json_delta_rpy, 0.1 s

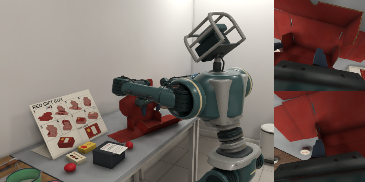R 555 -130 867, 33 0 -94, 0 100 0, 0. L 511 40 886, 20 -15 -97, 1 99 -15, 0. Base. Camera -602 1022 1390, 75 -62 -23, -64 -76 -2

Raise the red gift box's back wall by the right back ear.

{"left": {"position": {"x": -9.0, "y": 17.6, "z": 3.8}, "rotation": {"roll": 2.5, "pitch": -2.8, "yaw": 0.6}}}
